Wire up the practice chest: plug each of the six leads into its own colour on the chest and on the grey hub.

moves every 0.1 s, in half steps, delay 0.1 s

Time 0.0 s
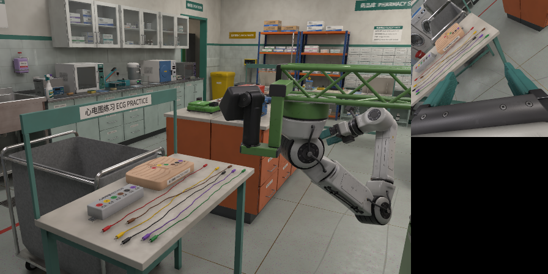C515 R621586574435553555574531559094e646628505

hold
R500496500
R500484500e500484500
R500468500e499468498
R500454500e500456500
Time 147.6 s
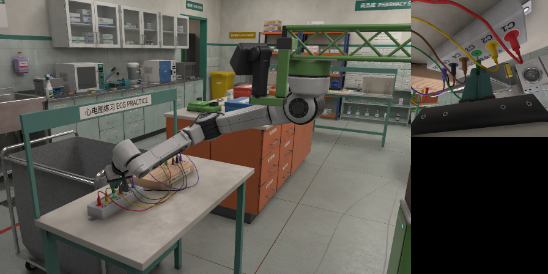C515 R411628548461576552419499441005e506570561

hold
R501502502
R501506502
R501508502
R502510499
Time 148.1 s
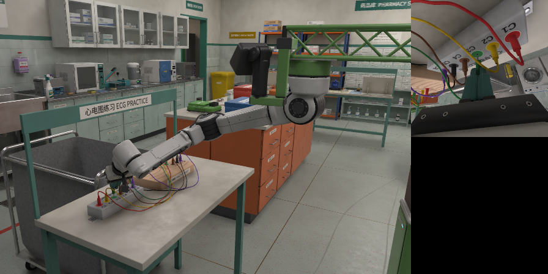C515 R411629548462577552419499441005e506570561

R502512499
R502512499
R502514499
R503518501
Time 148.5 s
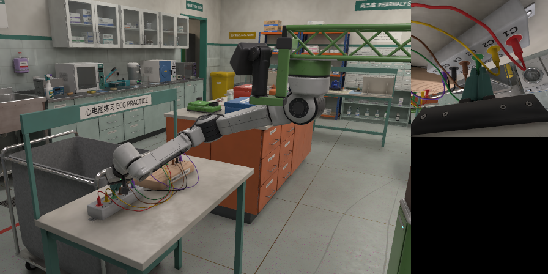C515 R411631548461576552419499441005e506571561

R503520501
R504522500
R506524501
R506524501
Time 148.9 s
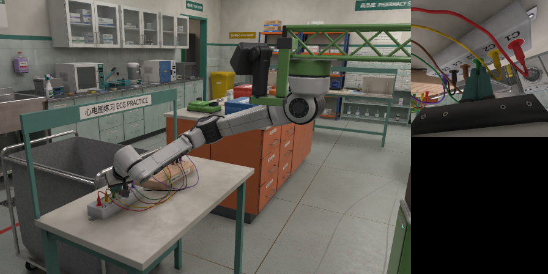C515 R411633548460575552419499441005e506573560

R506524501
R506524501497500495500
hold
hold
R503514501e496496498
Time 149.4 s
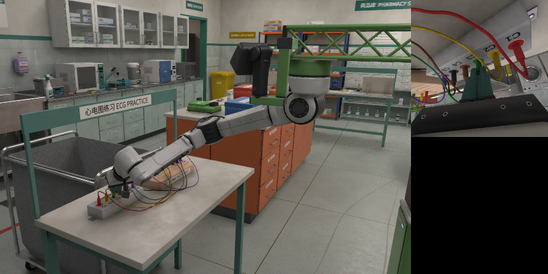C515 R411633548460575553420499441005e507573560

R502506499e494490499
R500502500
R500498500
hold
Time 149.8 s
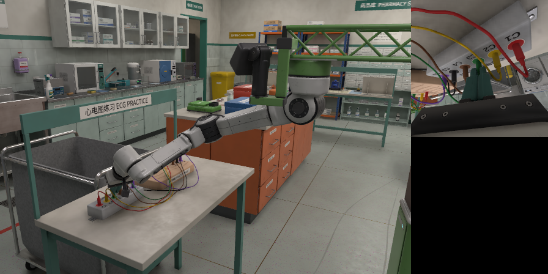C515 R411633548461576552419499441005e506572560

R500496500
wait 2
R500496500500500500510
R500496500500500500509
hold
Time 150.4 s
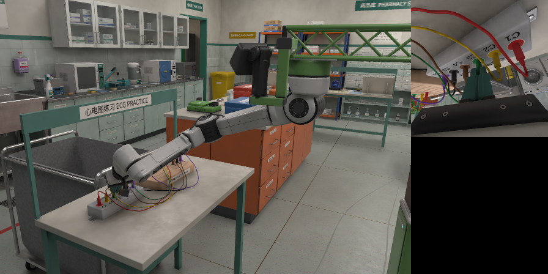C515 R411633548462577551419500441005e506571560

hold
hold
hold
R504490495
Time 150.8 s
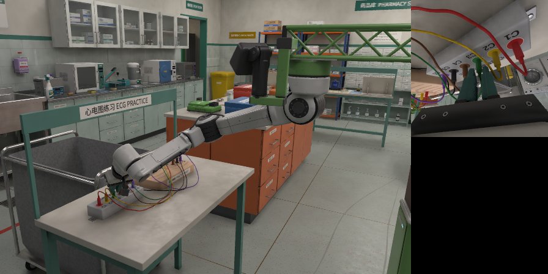C515 R411633548462577551419500441014e506571560

R510470486
R518444477499500498522
R525422468491500494500e499462522
R537410461486500490540e499454524
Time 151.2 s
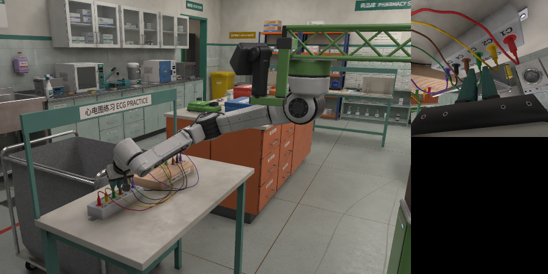C515 R415623543463579549419499441014e506567563

R550408455482500486540e501458525
R560418453481500484540e505470523
R567432456482500486540e508476524
R564450463485500488540e508480521
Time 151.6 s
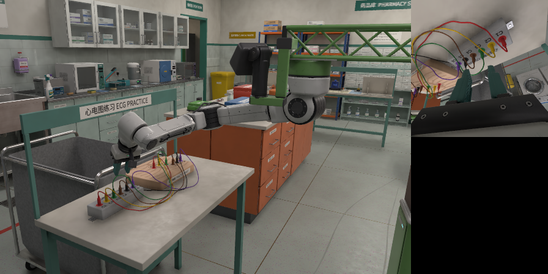C515 R426606534471588538420499440042e507560569

R550466474489502490540e507472519
R530482484494502494540e504472514
R514494492498500497533e503482508
R503498498499500498500
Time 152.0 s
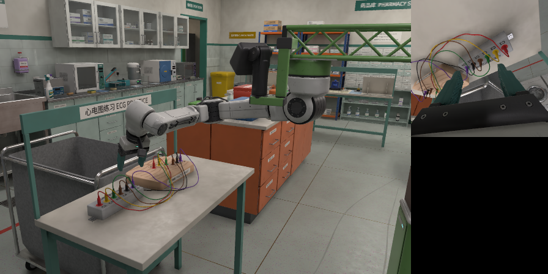C515 R433601530475590534420500441078e508555571

hold
hold
hold
hold
